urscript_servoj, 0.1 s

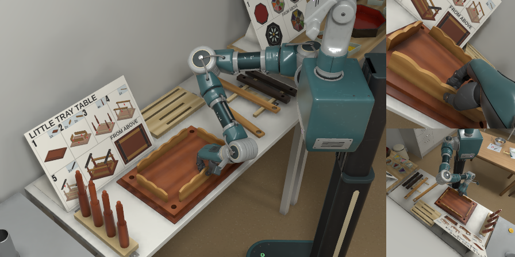R joints 81 14 -123 123 45 -110 156, 384 -42 71, 11 -12 -99, 77 -61 16, 3, tips 14 38 124, 21 56 126, 4 56 126, -10 40 66, -21 39 60. Torso joints 703. Base. Camera 414 1136 1308, 1 -75 -66, -100 -2 1
servoj([1.4169, 0.2411, -2.1419, 2.1439, 0.7850, -1.9237, 2.7222])
rq_move(246)
set_thumb([0.014, 0.038, 0.124])
set_index([0.021, 0.056, 0.126])
set_middle([0.004, 0.056, 0.126])
set_ring([-0.010, 0.040, 0.066])
set_little([-0.021, 0.039, 0.060])
set_torso([0.703])
set_base([0.000, 0.000, 0.0000])

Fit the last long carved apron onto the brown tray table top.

servoj([1.4090, 0.2453, -2.1520, 2.1430, 0.7646, -1.9157, 2.7316])
rq_move(255)
set_thumb([0.014, 0.050, 0.120])
set_index([0.021, 0.052, 0.125])
set_middle([0.005, 0.049, 0.123])
